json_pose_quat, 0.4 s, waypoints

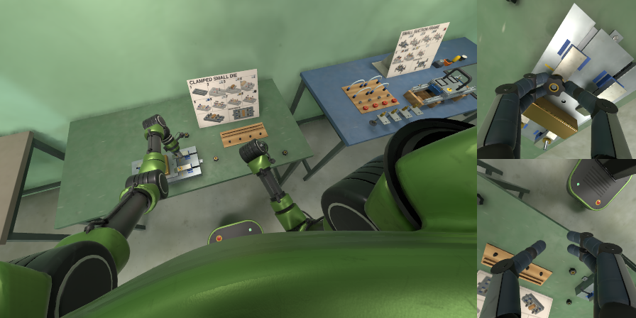R 416 -194 173, 0 0 -100, -64 76 0, 32, tips 0 -25 145, 12 24 146, -12 24 146. L 617 209 95, 12 7 -99, -83 -54 -14, 23, tips 0 20 145, 12 -20 146, -12 -20 146. Base. Camera 92 -16 957, 42 -11 -90, -25 -97 0
{"right": {"position": [0.416, -0.194, 0.173], "rotation": [0.001, -0.343, 0.939, 0.001], "gripper": 0.032, "thumb": [0.000, -0.025, 0.145], "index": [0.012, 0.024, 0.146], "middle": [-0.012, 0.024, 0.146]}, "left": {"position": [0.617, 0.209, 0.095], "rotation": [0.061, -0.876, 0.478, -0.038], "gripper": 0.023, "thumb": [0.000, 0.020, 0.145], "index": [0.012, -0.020, 0.146], "middle": [-0.012, -0.020, 0.146]}, "base": [0.000, 0.000, 0.000]}

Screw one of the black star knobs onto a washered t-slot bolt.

{"right": {"position": [0.416, -0.193, 0.173], "index": [0.012, 0.025, 0.147]}, "left": {"position": [0.615, 0.213, 0.093], "rotation": [0.036, -0.528, 0.847, -0.057], "gripper": 0.008, "thumb": [0.000, 0.013, 0.143], "index": [0.012, -0.014, 0.145], "middle": [-0.012, -0.014, 0.144]}}
